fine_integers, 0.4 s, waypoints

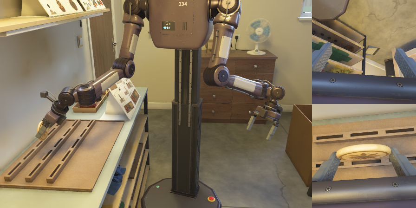R 544 -476 159, 17 -61 -77, -97 -26 0, 86. L 86 412 70, 35 -29 -89, 64 77 0, 110. Base. Camera 1356 374 696, -87 -34 -37, -36 93 -2
54356,-47552,15921,20835,-15964,7523,8638,8591,41193,6951,9153,25270,-2233,11000,0,0,0

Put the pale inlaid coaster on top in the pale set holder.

54404,-47602,16480,20802,-15969,7534,7664,8620,41165,6960,9158,25266,-2214,11000,-15,-3,0
